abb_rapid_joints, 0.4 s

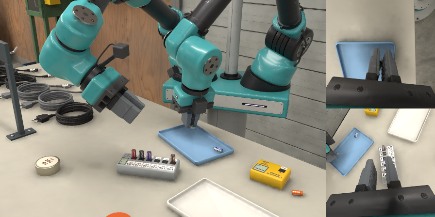R joints -6 57 53 33 75 -100, 770 -72 138, -9 78 -62, 99 11 0, 20. L joints -25 48 100 -5 47 -108, 565 -7 37, -21 -18 -96, -66 75 0, 9. Camera 1389 225 435, -86 -32 -39, -35 94 -1
T_ROB_R: MoveAbsJ [-6.2,57.4,52.7,33.3,74.9,-99.7], vmax, fine, tool0;
T_ROB_R: g_MoveTo 20.2;
T_ROB_L: MoveAbsJ [-24.8,48.0,100.0,-4.7,46.8,-108.3], vmax, fine, tool0;
T_ROB_L: g_MoveTo 8.6;

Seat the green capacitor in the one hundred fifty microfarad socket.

T_ROB_L: MoveAbsJ [-25.0,45.8,96.9,-1.5,49.6,-97.5], vmax, fine, tool0;
T_ROB_L: g_MoveTo 0.0;
